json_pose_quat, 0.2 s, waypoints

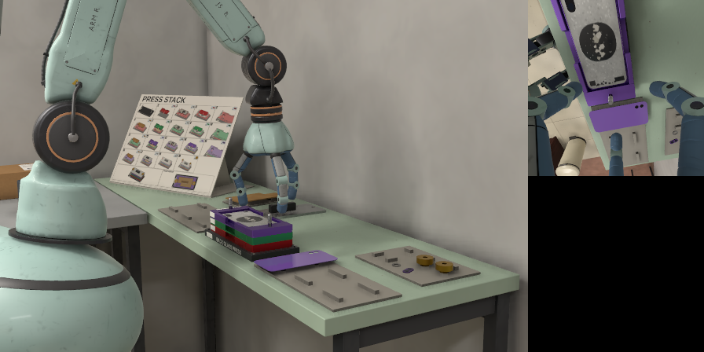R 283 -173 109, 5 -2 -100, 44 -90 4, 95, tips 0 -56 146, 48 28 147, -48 28 147. Base. Camera -693 -953 374, 76 62 -17, 63 -78 -2
{"arm": {"position": [0.283, -0.173, 0.109], "rotation": [0.015, 0.973, 0.228, 0.023], "gripper": 0.095, "thumb": [0.000, -0.056, 0.146], "index": [0.048, 0.028, 0.147], "middle": [-0.048, 0.028, 0.147]}, "base": [0.000, 0.000, 0.000]}

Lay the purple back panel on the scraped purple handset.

{"arm": {"position": [0.262, -0.218, 0.109], "rotation": [0.008, 1.000, -0.004, 0.015], "gripper": 0.096, "thumb": [0.000, -0.056, 0.147], "index": [0.049, 0.028, 0.147], "middle": [-0.048, 0.029, 0.147]}, "base": [-0.001, 0.000, 0.000]}
